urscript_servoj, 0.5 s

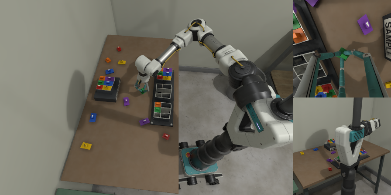R joints 67 80 -87 116 77 -74 97, 450 -453 932, 1 0 -100, 51 -86 1, 10, tips 0 -9 198, 11 6 199, -10 6 199. Torso joints 473. Base. Camera 503 196 1946, -6 -50 -86, -99 12 0
servoj([1.1717, 1.3970, -1.5116, 2.0245, 1.3361, -1.2928, 1.6975])
rq_move(241)
set_thumb([0.000, -0.009, 0.198])
set_index([0.011, 0.006, 0.199])
set_middle([-0.010, 0.006, 0.199])
set_torso([0.473])
set_base([0.000, 0.000, 0.0000])

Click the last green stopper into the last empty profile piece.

servoj([1.1117, 1.7104, -1.5153, 2.4009, 1.2574, -1.2253, 1.0073])
rq_move(255)
set_thumb([0.000, 0.004, 0.193])
set_index([-0.008, -0.005, 0.190])
set_middle([0.009, -0.004, 0.191])
set_base([0.000, 0.000, 0.0004])
